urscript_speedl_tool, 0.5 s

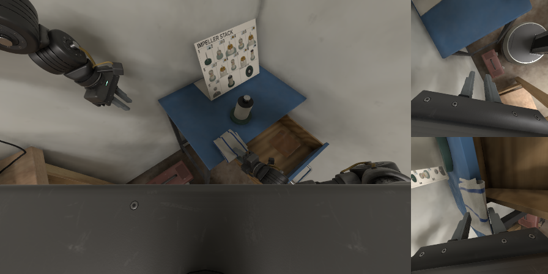R 151 633 248, -52 47 71, 28 88 -38, 40. L -287 388 344, 21 97 15, -6 16 -99, 22. Base. Head 0 62. Camera 1440, 0 88 47, 100 0 0

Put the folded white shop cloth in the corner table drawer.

speedl(in_tool([-0.002, 0.000, 0.000, 0.00, 0.00, 0.00]), a=5) # right
rq_move(179) # right
speedl(in_tool([0.000, 0.000, 0.000, 0.00, 0.00, 0.00]), a=5) # left
rq_move(204) # left
set_base([0.000, 0.000, 0.000])
set_head([0.00, 0.00])
